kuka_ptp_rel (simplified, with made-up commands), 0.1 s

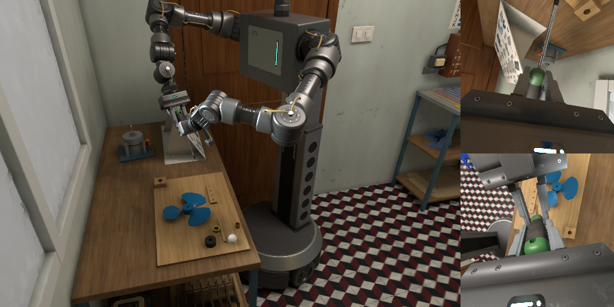R joints 108 17 -126 101 -23 14 -91, 531 -10 273, 0 55 -83, 100 0 0, 33. L joints 64 29 -67 96 -57 5 57, 531 12 246, 0 -78 -62, 100 0 0, 26. Torso joints 848. Base. Camera 1039 1063 842, -48 -71 -52, -82 57 -2

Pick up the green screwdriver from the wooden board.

R: GRIP(19.6)
L: PTP_REL {A1 -0.06, A2 -0.01, A3 0.00, A4 0.13, A5 0.02, A6 -0.20, A7 0.17}
L: GRIP(40.4)
